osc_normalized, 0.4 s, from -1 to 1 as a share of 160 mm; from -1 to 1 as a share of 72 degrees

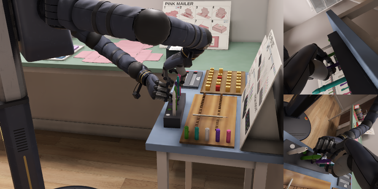R 445 -265 130, 26 21 -94, -63 77 0, 20, tips 15 29 124, 23 63 126, 6 65 125, -10 40 66, -22 39 60. L 445 -261 67, 70 -67 -26, 69 72 0, 0, tips 15 -37 124, 16 -56 125, 6 -45 63, -10 -43 56, -22 -42 51. Base. Camera -205 -1308 615, 40 83 -39, 89 -45 -5

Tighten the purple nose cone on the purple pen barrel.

[0.006, -0.012, -0.002, 0.106, -0.063, 0.510, 0.58, 0.000, 0.000, 0.000, 0.000, 0.000, 0.000, 0.000, 0.000, 0.000, 0.000, 0.000, 0.000, 0.000, 0.000, 0.000, 0.000, 0.000, 0.000, 0.000, 0.000, 0.000, 1.00, 0.000, 0.000, 0.000, 0.000, 0.000, 0.000, 0.000, 0.000, 0.000, 0.000, 0.000, 0.000, 0.000, 0.000, 0.000, 0.000, 0.000, 0.000]
